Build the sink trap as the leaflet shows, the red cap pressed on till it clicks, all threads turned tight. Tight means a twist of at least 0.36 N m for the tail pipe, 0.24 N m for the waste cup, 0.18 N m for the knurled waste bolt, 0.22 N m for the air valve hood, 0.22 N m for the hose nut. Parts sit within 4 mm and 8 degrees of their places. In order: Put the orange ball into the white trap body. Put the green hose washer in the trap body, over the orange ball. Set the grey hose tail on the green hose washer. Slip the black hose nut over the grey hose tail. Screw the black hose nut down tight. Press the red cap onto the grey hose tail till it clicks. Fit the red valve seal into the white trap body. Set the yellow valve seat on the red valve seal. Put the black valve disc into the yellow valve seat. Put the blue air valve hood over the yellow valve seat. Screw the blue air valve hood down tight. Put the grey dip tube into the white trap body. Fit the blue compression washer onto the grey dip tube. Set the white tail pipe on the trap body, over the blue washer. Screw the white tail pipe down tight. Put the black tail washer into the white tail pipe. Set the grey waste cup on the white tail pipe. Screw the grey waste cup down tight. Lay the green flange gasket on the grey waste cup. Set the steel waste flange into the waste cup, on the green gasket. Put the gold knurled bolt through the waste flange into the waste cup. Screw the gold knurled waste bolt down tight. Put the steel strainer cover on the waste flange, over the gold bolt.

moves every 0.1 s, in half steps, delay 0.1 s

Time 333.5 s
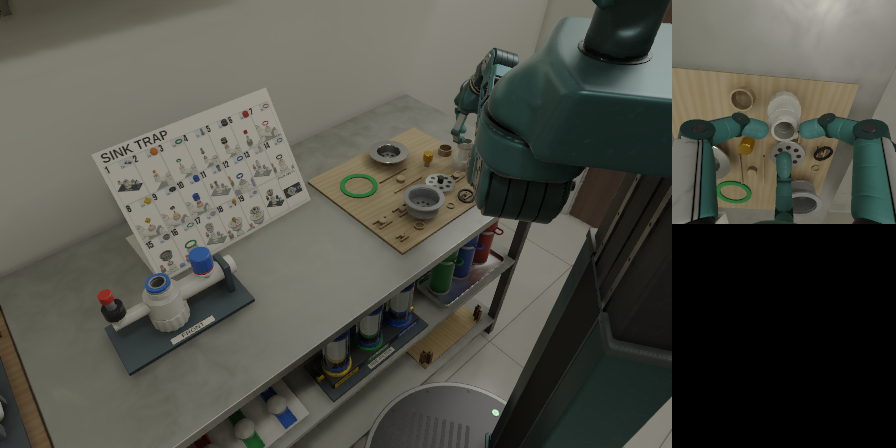C542 R583670518500600500526500403039t500472636i524514636m476514636e574637442

R501518498
R500516500
R500516500
R500516500
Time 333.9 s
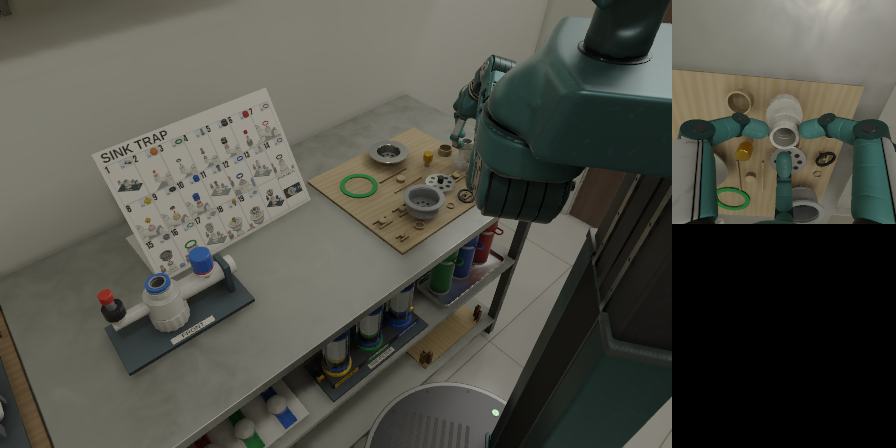C542 R583674518500600501526501403039t500472636i524514636m476514636e573639441

R500512500
R500508500
hold
hold
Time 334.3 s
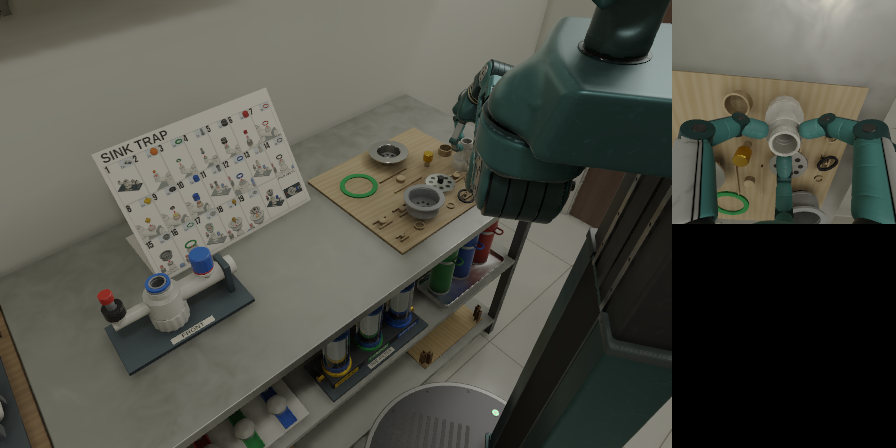C542 R583676518500600501526501403039t500472636i524514636m476514636e573640440

hold
Rt500506500i496497500m504498500
hold
Ri496497500m504498500
Rt500500501i498499500m504497500
Rt500498500i500500499m504497500
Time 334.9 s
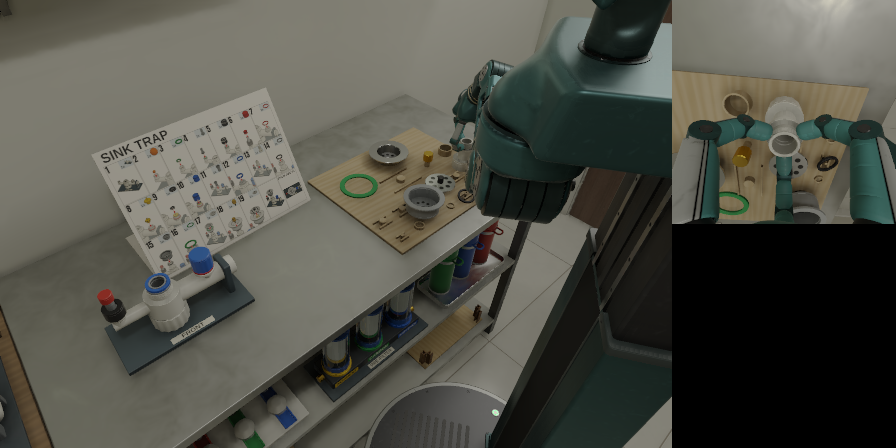C542 R583676518500600501526501403030t500477637i521512637m479512636e573640440

Rt500499499i498499499m501499499
Rt500502498i495497498m502499498
Ri495497497m503498497
Ri496498498m503498498
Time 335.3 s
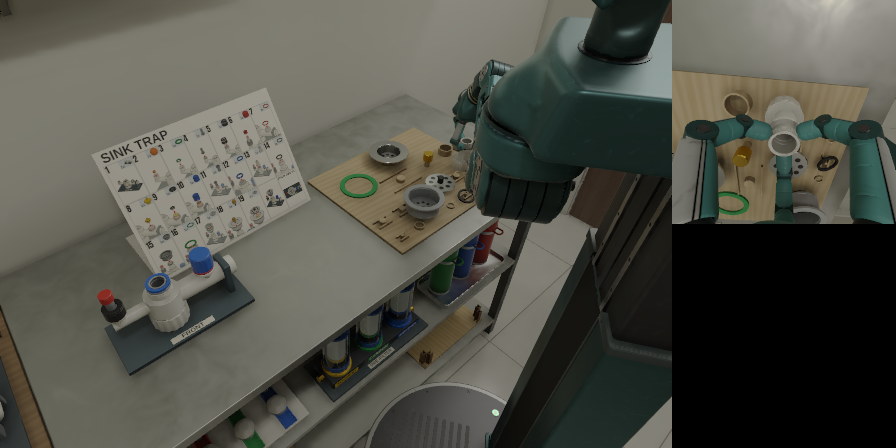C542 R583676518500600501526501403030t500476636i520512637m481511636e573640440

Rt500502499i496498498
Rt500503499i495497498m504498498
hold
hold
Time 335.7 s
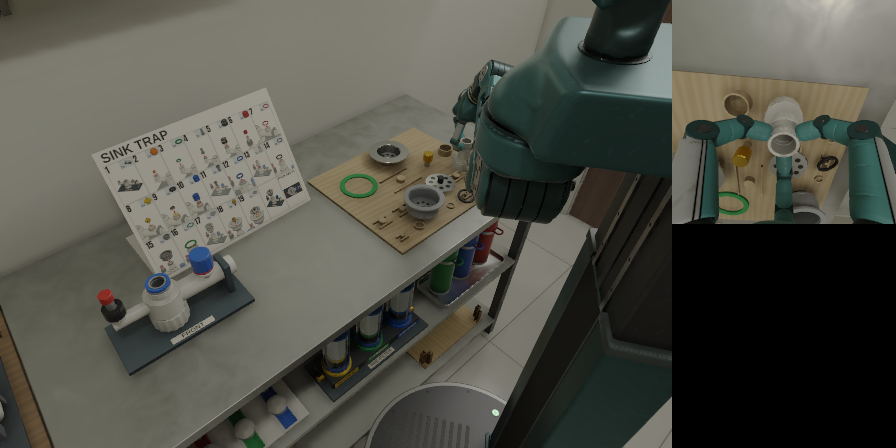C542 R583676518500600501526501403028t500477636i519511636m481511636e573640440

R500496500i495497497
R501484498e500484500
R500466500e500466500
R500452500e499456502
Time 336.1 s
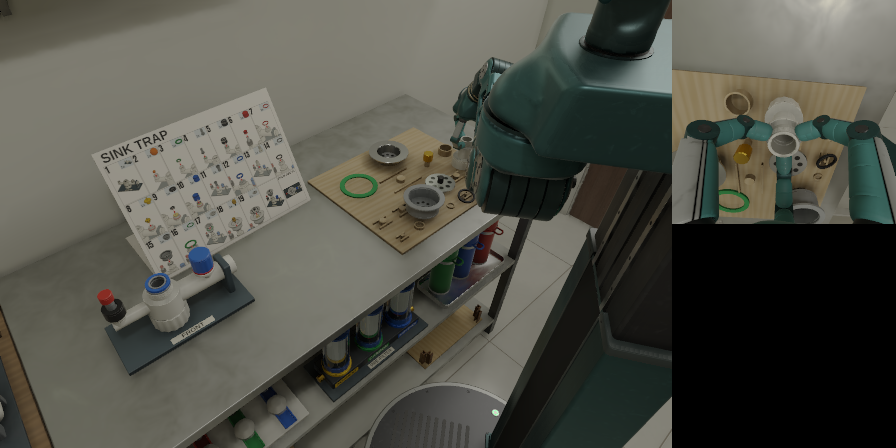C542 R583674518500600501526500403028t500477636i519511636m481511636e573639440

R501448498e501456503
R500450500e499456502
R500458500e500458500
R498460499e500458500
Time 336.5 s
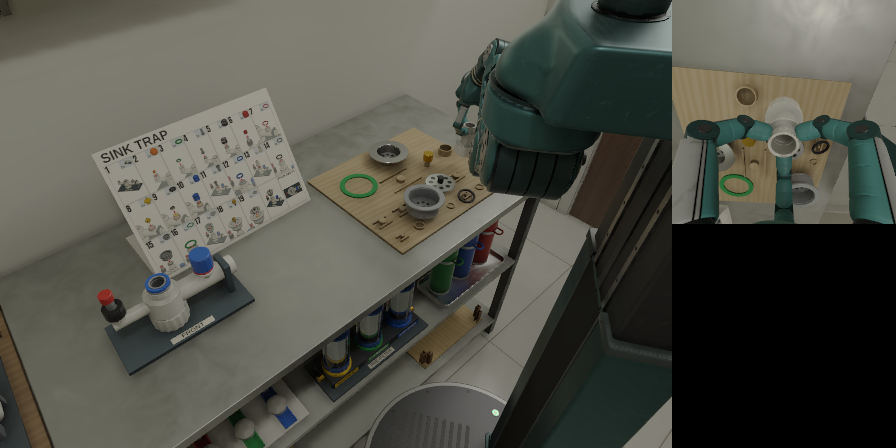C542 R583663518500600501526501403028t500477636i519511636m481511636e573630441

R498464499e499460497
R500472500e499464497
R501488498
hold
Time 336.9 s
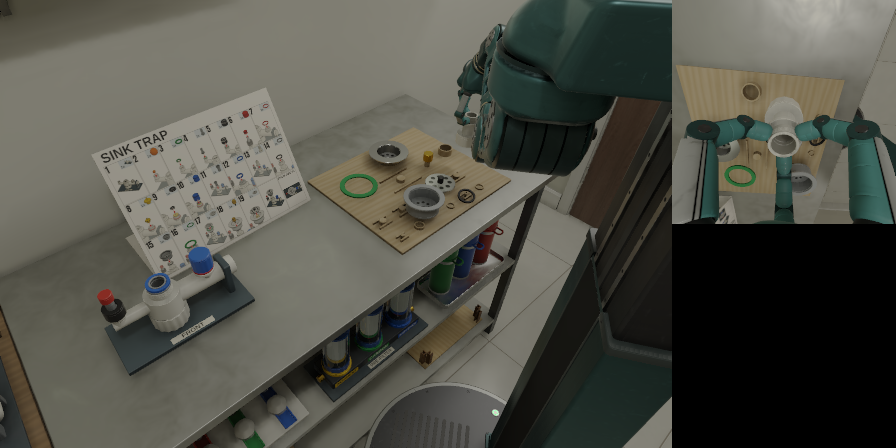C542 R583656518500600501526501403028t500477636i519511636m481511636e573621440

hold
hold
hold
R485496493500498500500
R467492485500494500500
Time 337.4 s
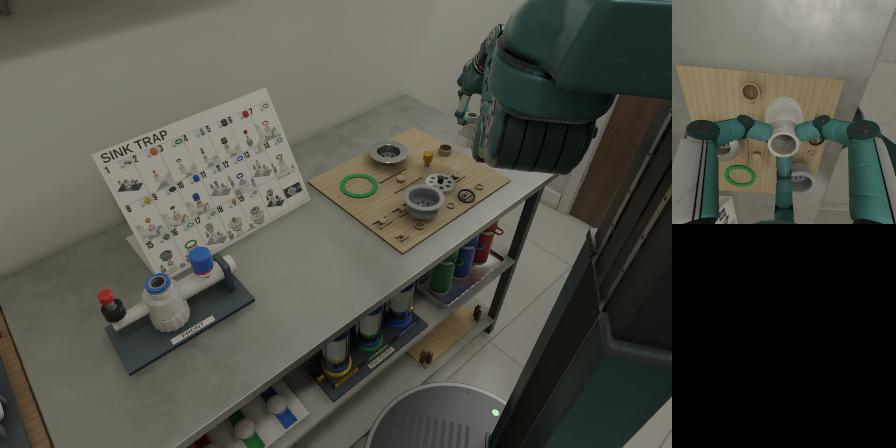C542 R583657518500600501526501403028t500477636i519511636m481511636e573621440

R449490476500490500500
R436488470500486500500
R422486461500478500500
R409484457498472499500
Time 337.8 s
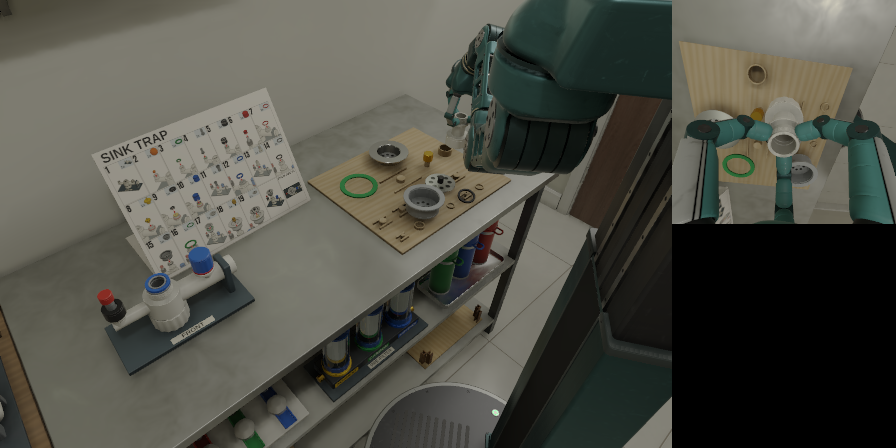C542 R573655514500600501532501405028t500477636i519511636m481511636e569626438

R401482454498468499500t500503498
R400482453497466501500i494497497m504497498
R401486456499464502500t500504498i493497496m505497498
R405488457499462502500t500504498i493497496m505496497
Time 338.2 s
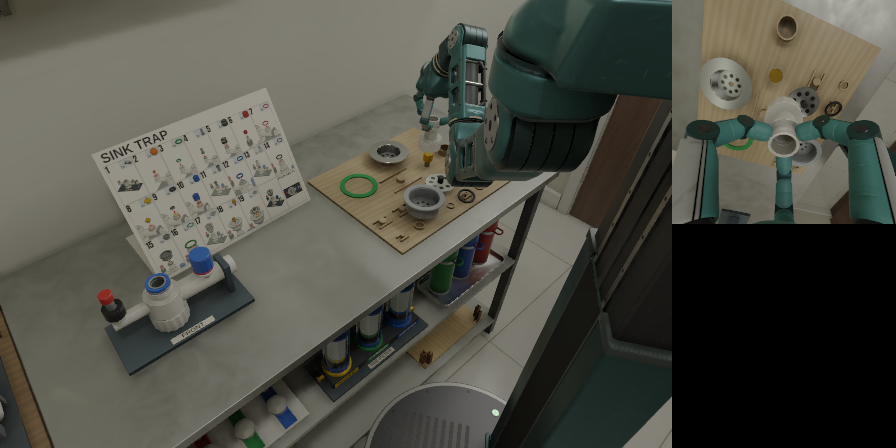C542 R553651504500600501553500415028t500477636i519511636m481511636e560631434

R408488460498462499500i493497496
R409488463498462499500t500503498i494497496m504497497
R413490464499464502500i495498497m503498498
R415490465499464502500t500502499i495498498
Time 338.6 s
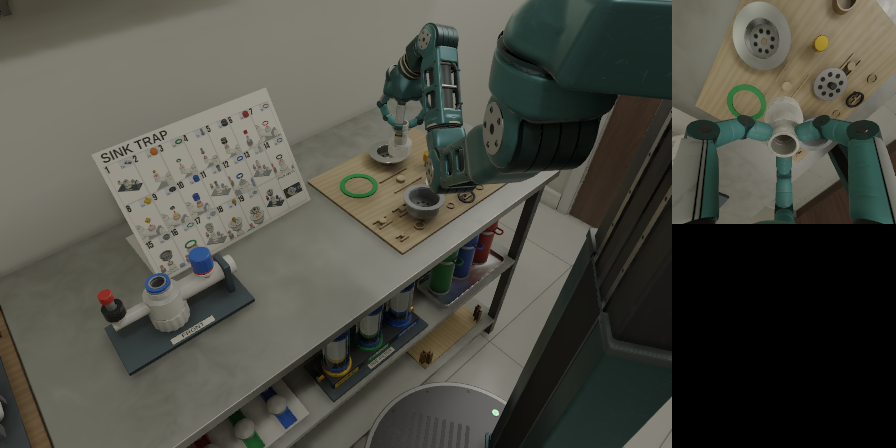C542 R533649495501600501574500433027t500477636i519511636m482511636e551632432

R416492467499462502500i495498498
R417492470500462500500i495498498
R418494468498464499500
R418494468497464501500
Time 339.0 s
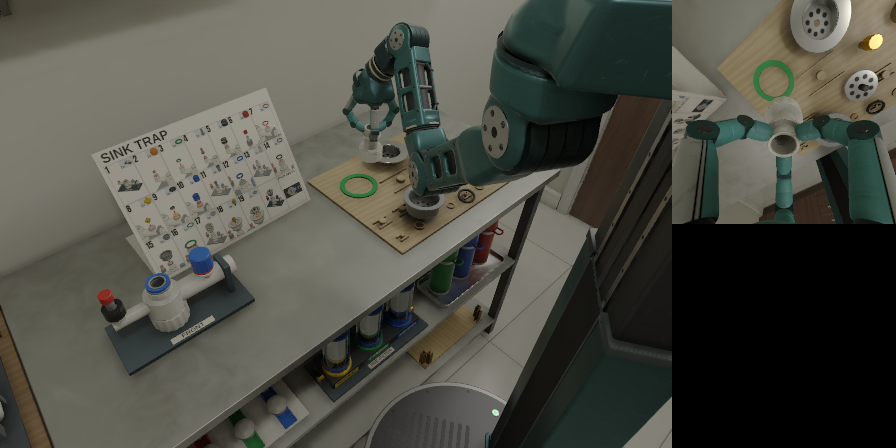C542 R515647488500600501590500456028t500477636i519511636m481511636e542632431

R420494469499462502500
R420492469500462500500
R420494469500462500500i495498497
R420494467500464500500
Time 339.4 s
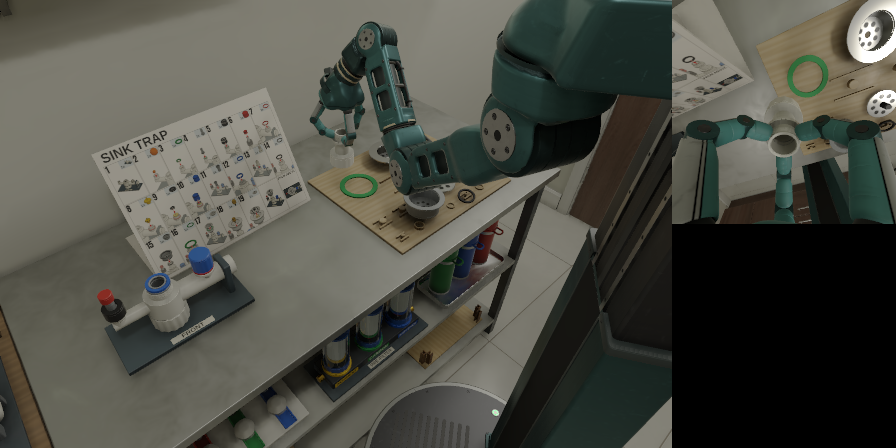C542 R497646482500600500599500483028t500477636i519511636m481511636e533630431

R419494464499464502500
R419494464499462502500
R421494465499462502500
R420496462500464500500
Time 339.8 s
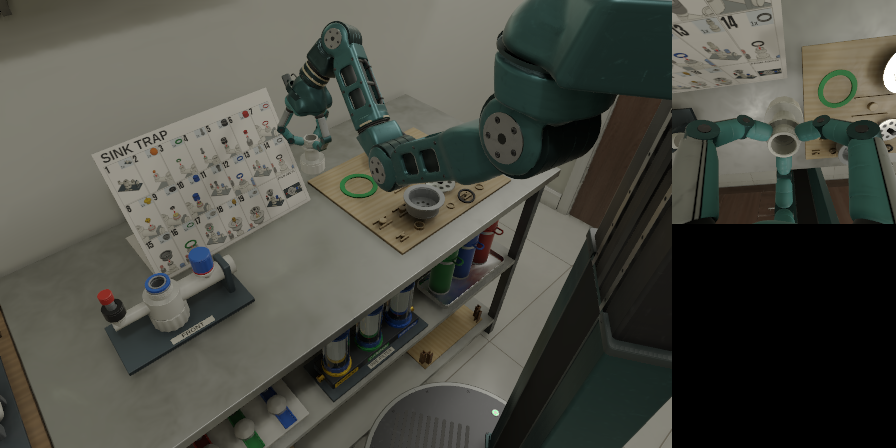C542 R480645474500600500599500511028t500477636i519511636m481511636e524626430

R420494461500464500500
R422494457500462500500
R422494455499462502500
R421494452499464502500
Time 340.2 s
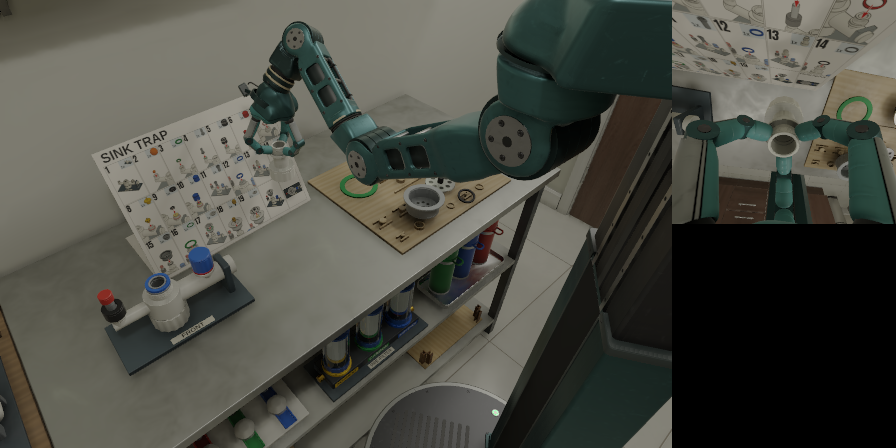C542 R463644466501600500593499538028t500477636i519511636m481511636e513620428

R422494449500464500500
R424494443500464500500
R426492439499462502500
R427492433499462502500
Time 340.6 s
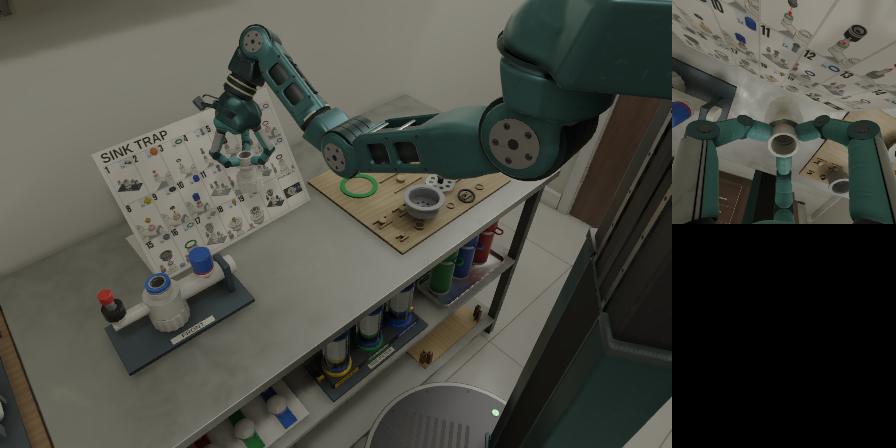C542 R446643455501600500579500561028t500477636i519511636m481511636e503613424

R431492428501464503500
R435492423502464501500i495499497
R440492416500462500500i495499497
R444492409500462500500i495499497
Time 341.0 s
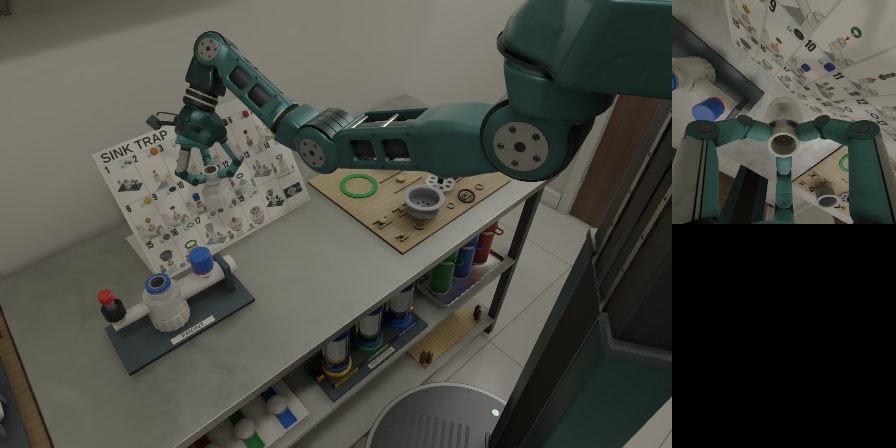C542 R431641439500600500559499581028t500477636i519511636m481511636e492605417

R450492403499464502500i495499498
R454492400499464502500i495499498
R461494398500464500500i495499498
R466496396500468500500i495499498
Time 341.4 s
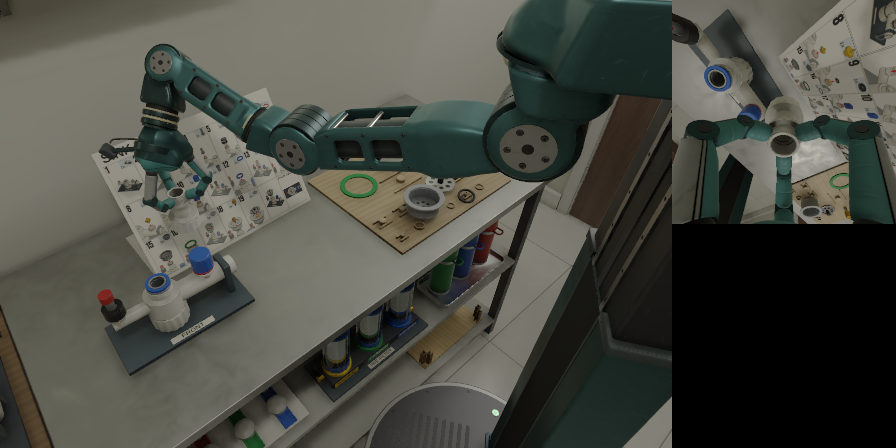C542 R420640419500600500535500594028t500477636i519511636m481511636e484599407

R473502400498472499500i495499497m503497498
R479508411498478499500i495499497
R486516430500484500500i495499497
R492524449499490502500i495499498m503497498
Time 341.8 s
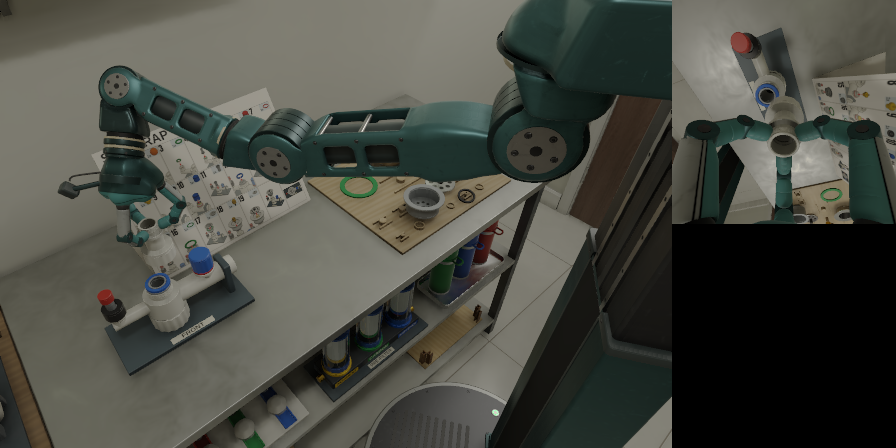C542 R414640398500600500514500599028t500477636i519511636m482511636e478595396

R496526473i495499498m503497498
R501524492i495499498m503497498
R500514500500500500500i495499498m503497498
Rt500503498i495499498
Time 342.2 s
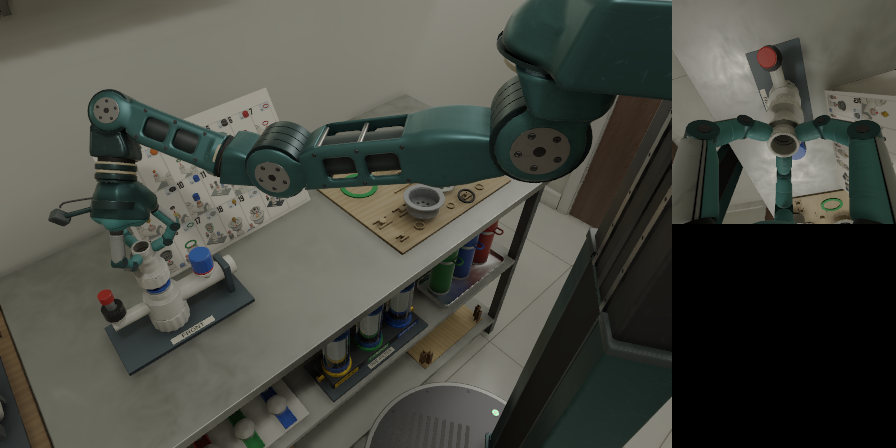C542 R413645391500600500509500600028t500477636i519511636m482511636e478598392

Ri495499498
Ri495499498m504497498
Ri495499498m504497498
Ri495499498m504497498
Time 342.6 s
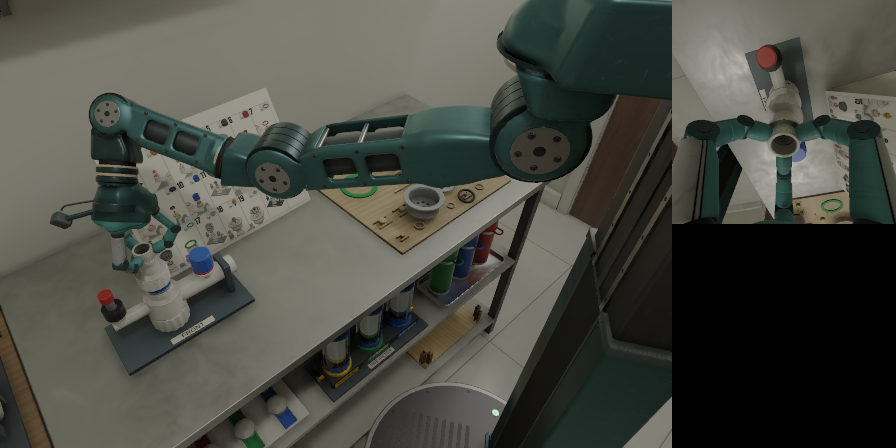C542 R413646391500600500509500600028t500477635i519511636m482511636e478598392

Rt500502499i495499498m504497498
Ri495499498m504497498
Ri495499498m504497498
Ri495499498m503497498
Ri495499498
R502504501i495499498
R501506503i495499498
R501508503i495499498
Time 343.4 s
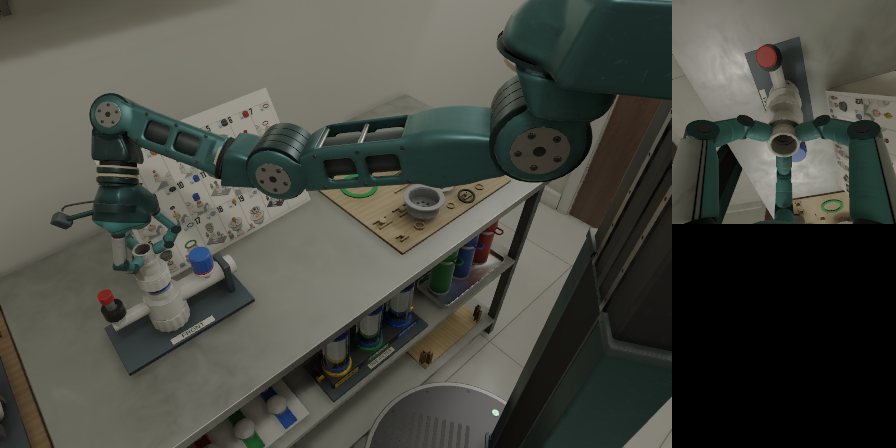C542 R413646391500600500509500600028t500477635i519511636m482511636e478598392

R500506500i495499498
R500508500i495499498m504497498
R500508500i495499498m504497498
R500508500i495499498m504497498
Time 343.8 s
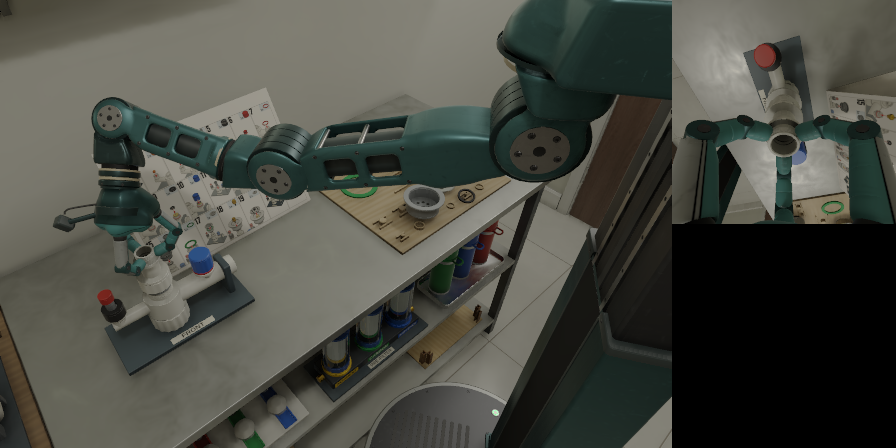C542 R413648391500600500509500600028t500477635i519511636m482511636e478598392

R500510500i495499498m504497498
R500510500i495499498m504497498
R500510500i495499498m504497498
R500510500i495499498m504497498
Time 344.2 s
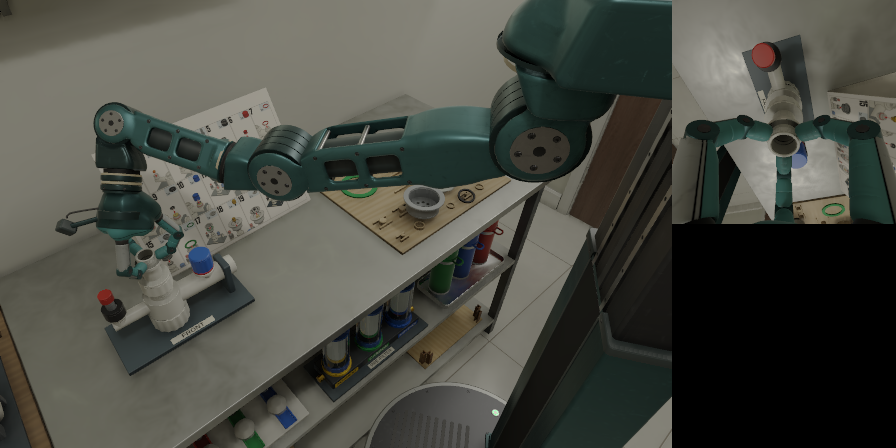C542 R413650391500600500509500600028t500477635i519511636m482511636e478599392

R500508500i495499498m504497498
R500506500i495499498m504497498
R500506500i494499498
Ri494499498
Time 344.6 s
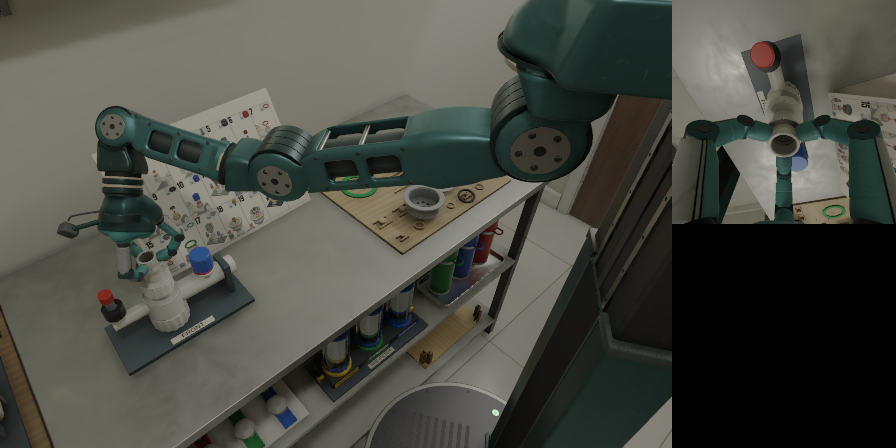C542 R413652391500600500509500600028t500477635i519511636m482510636e478599392

Rt500503498i493498497m504497497
Rt500504498i493498496m505496497
R500500500i492498496
Ri493498497
Ri493498497
R500500500i493498497
Ri493498496
Ri493498496m505496497
R500500500500508500500t500502499i495499498m503497498
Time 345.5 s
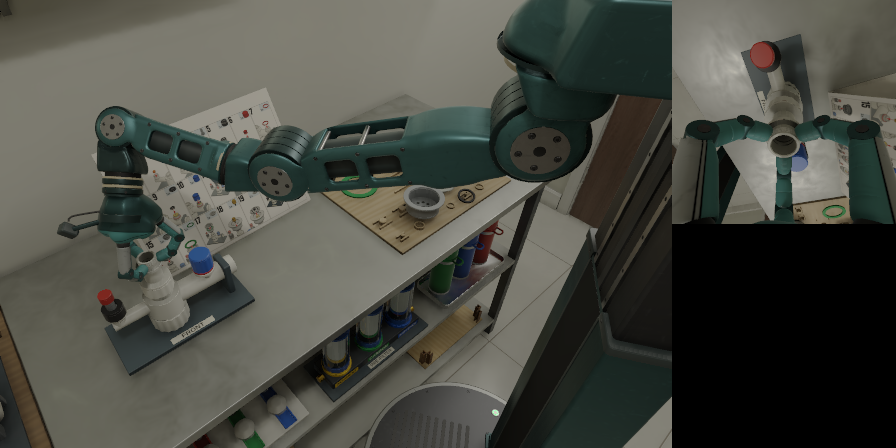C542 R413652391500600500509500600027t500477635i519511636m482510636e478599392

R501500498500524500500i495499498
R501500498500546500500i495499498
R501502498500570500500i495499498m504497498
R501502498500586500500i495499498m504497498
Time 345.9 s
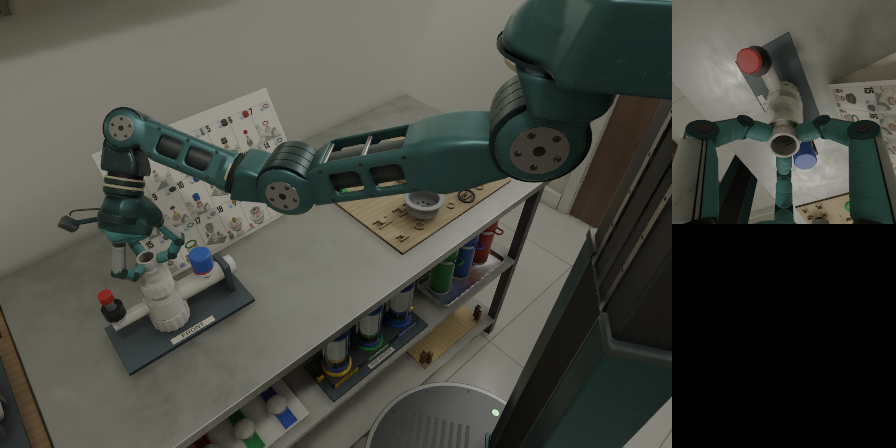C542 R413652391500600500533500594028t500477635i519511636m482511636e480605391

R501502498500590500500i494499498m504497498
R501502498500590500500t500503499i494499498m505497498
R501502498500590500500t500504498i493498496m505496497
R501502498500582500500i492498496m506496497
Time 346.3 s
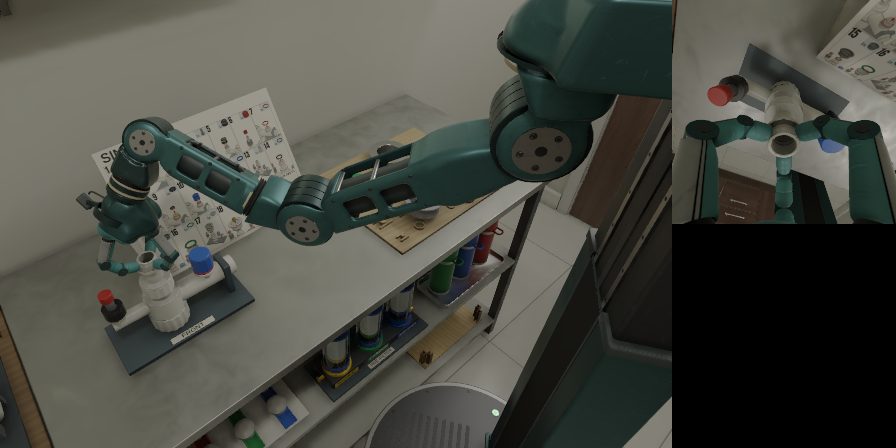C542 R413652391500600500584500554028t500477635i519511636m482510636e486618388

R501502498500564500500i492498496
R501500498500542500500i493498497m505496497
R501500498500520500500t500503499i494499498m504497498
Ri493498497m505497497
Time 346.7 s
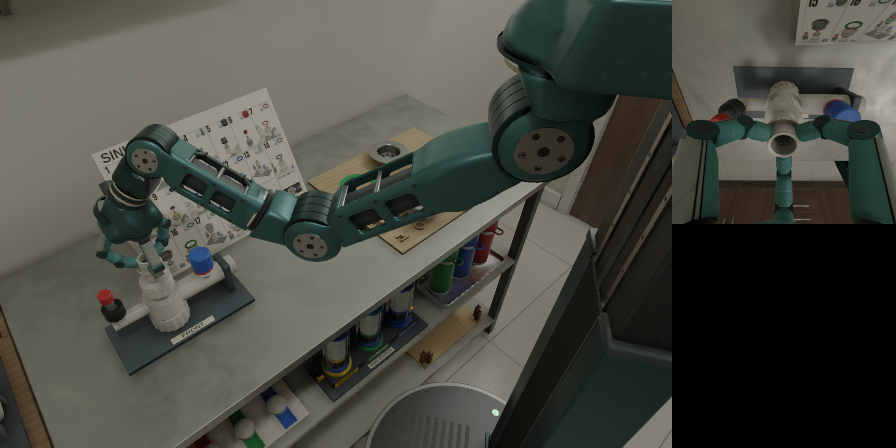C542 R413652391500600500599500516027t500477635i519511636m482510636e489623384

Rt500504498i492498496m505496497
Ri492498497m505496497
R498498499t500502499i496499498m503498498
R498494499t500501500i499500500m501500500
R498492499503478499500t500499500i501500500m499500500
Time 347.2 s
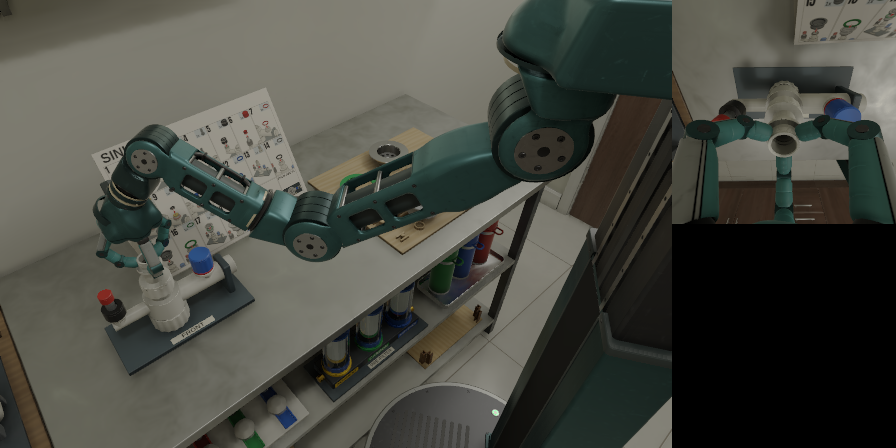C542 R413652391500600500599500515028t500477635i520511636m482511636e489623383

R498492499503434499500t500498500i501501500m499501500
R499496502500398500500t500497499i501501499m498501499
R499498502498384499500
R499500502498386499500t500499500
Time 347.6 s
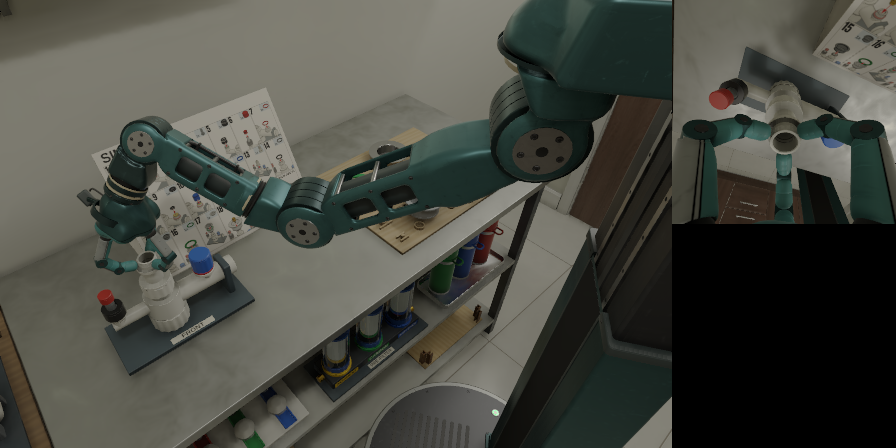C542 R413651391501600501577499563033t500475635i522513636m480512636e486619387

R497500501499394502500m498501500
R498502499499406502500
R501510498498442499500
R501520498498486499500i501500500
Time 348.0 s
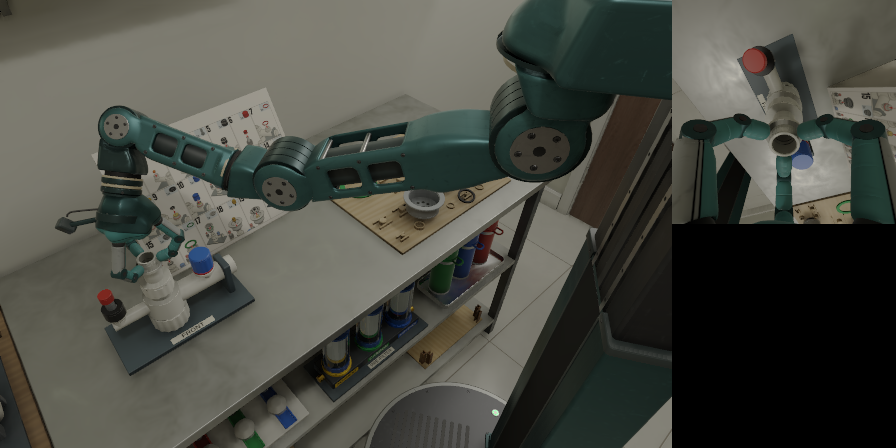C542 R412651391500600501515499599035t500474636i522513636m478513636e479603391

R499518502500532500500t500500501m499500501
R499514502500568500500i501501502
R500514500501588498500i502501502
R501514498501604498500
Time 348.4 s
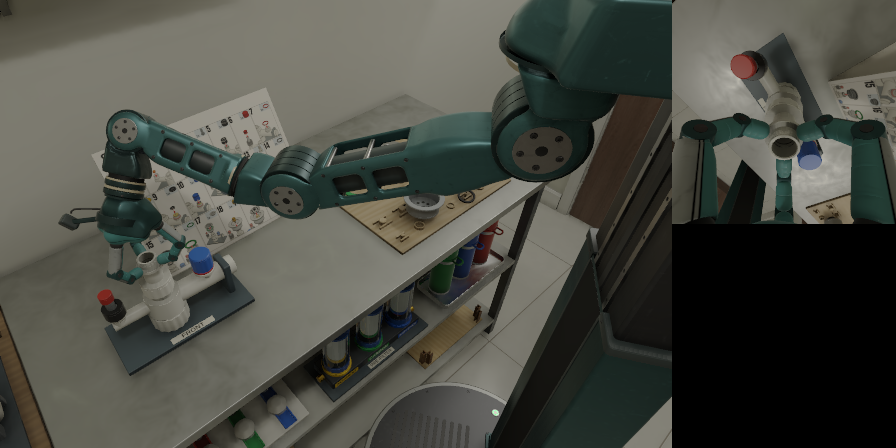C542 R412652391500600500543500591034t500473637i521512635m478512635e481607391

R503514499500616500500i503502503m498501503
R503514499500622500500
R501510498500610500500
R501498498499566502500i504502504m497502504
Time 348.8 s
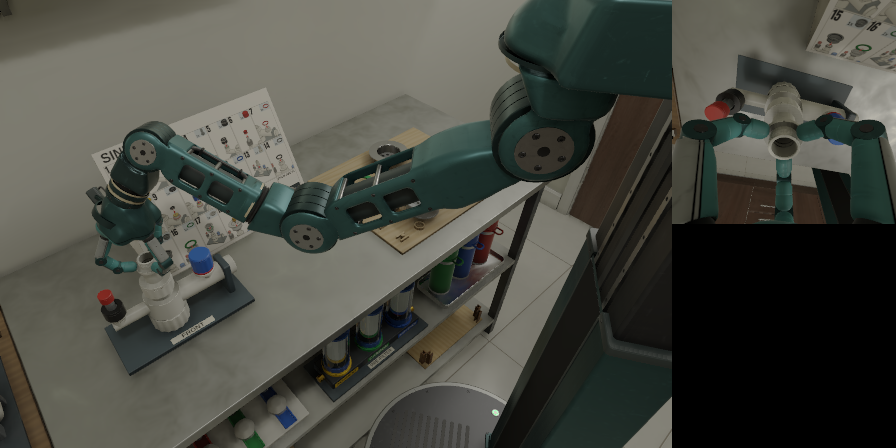C542 R412652391501600501595499531034t500473637i521512635m479512635e487620386

R501490498499508502500t500501499
R500492500500446500500
R499496502500402500500m500500499
R499496502500384500500i499499498m501499498
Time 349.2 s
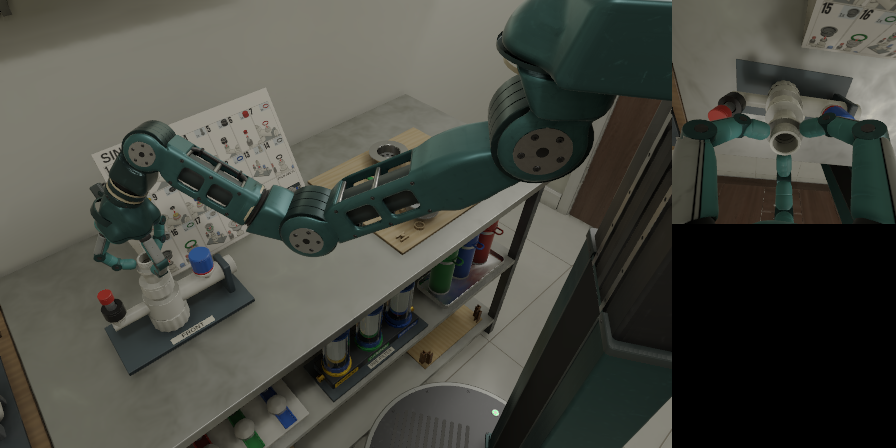C542 R413651391501600500592499540038t500474636i525514638m476514638e488621385

R499498502499384502500
R498498499499392502500
R498500499499402502500t500500501
R498508499498432499500
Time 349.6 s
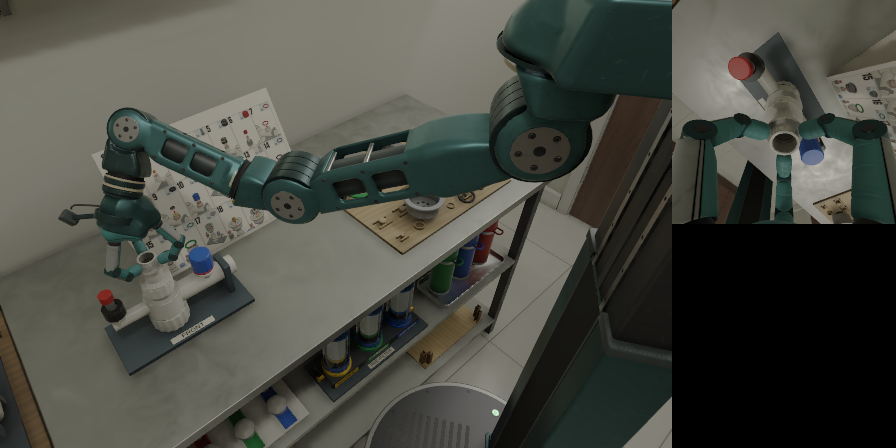C542 R412651391500600501533499594036t500474636i523513636m477513636e482609390

R500520500498472499500
R502520501500518500500
R500514500500558500500
R500514500500582500500
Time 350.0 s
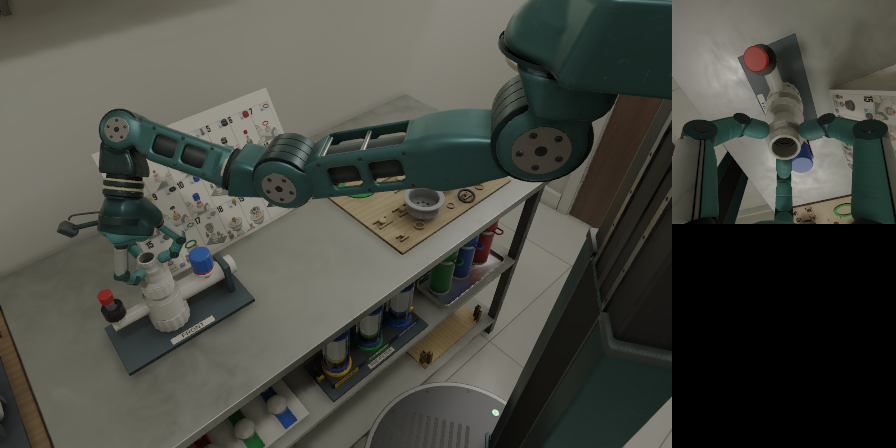C542 R413652391500600500523500597036t500473637i523514636m478512634e479602392

R500512500500600500500t500501499m498501503
R500512500501616498500m498501504
R500512500500622500500
R501510498500616500500m497501505
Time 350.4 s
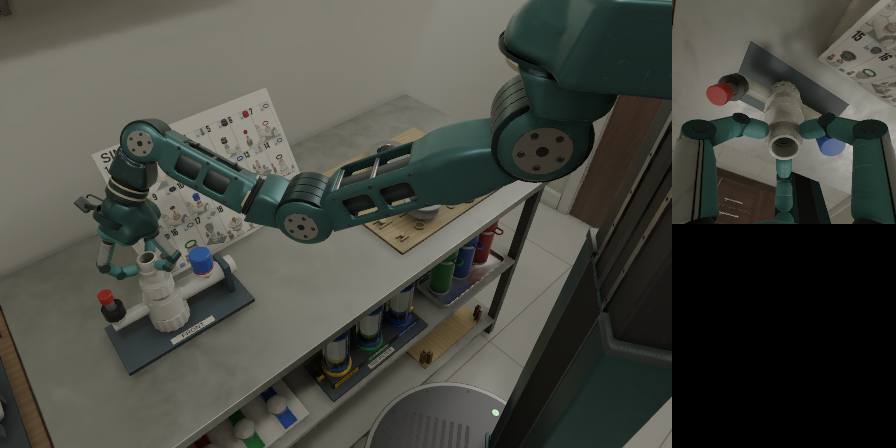C542 R413653391501600500583499555036t500473637i523514636m479512634e486617388

R499500497501578503500t500502499i499500500
R498490499501528503500m496502505
R500490500500466500500t500503499
R500494500500412500500t500501500
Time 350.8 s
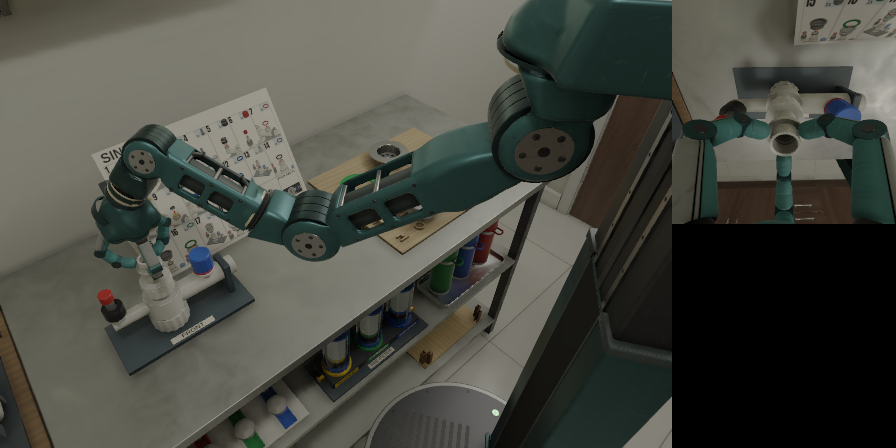C542 R412651391501600500598499518037t500474636i523513636m477513638e488622383

R500498500499386502500m501500498
R499498502499384502500t500499500
R499498502499390502500
R497498501499398502500t500499500
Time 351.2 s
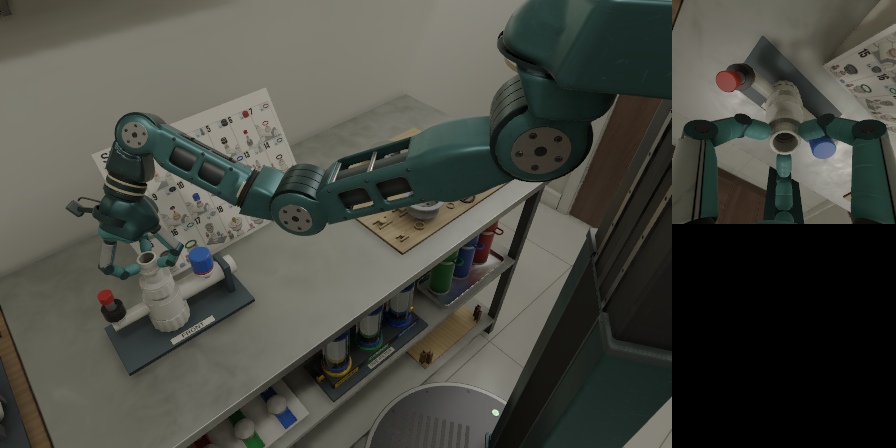C542 R413651391501600501555499584036t500474636i523513636m477513637e484614389

R498506499500422500500
R500516500500458500500
R500522500500504500500
R500516500500550500500
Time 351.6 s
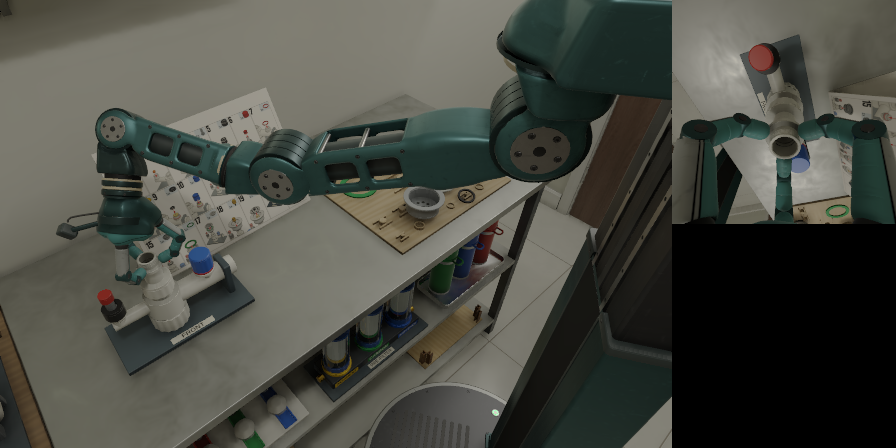C542 R412652391500600501512500599037t500473636i522513636m477514637e478600392

R502514501501580498500
R502514501499600497500i501501502m502499499
R503514499498614499500i502501503
R503512499498620499500i502501504
